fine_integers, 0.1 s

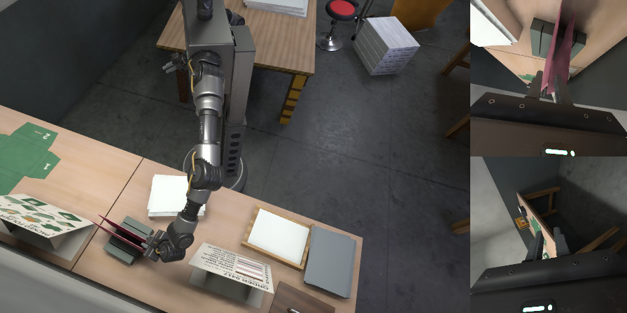R 258 -299 207, 87 0 -50, -50 0 -87, 22. L 382 720 197, 56 -43 -70, 58 81 -4, 24. Base. Camera 161 1052 1386, -16 -50 -85, -98 17 8
25808,-29948,20716,-15819,15855,-9101,2189,38197,72024,19738,7116,22695,-3445,2400,0,0,0

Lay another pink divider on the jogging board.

25804,-29936,20719,-15817,15853,-9102,2189,38212,71943,19717,7111,22701,-3437,2400,1,1,-4
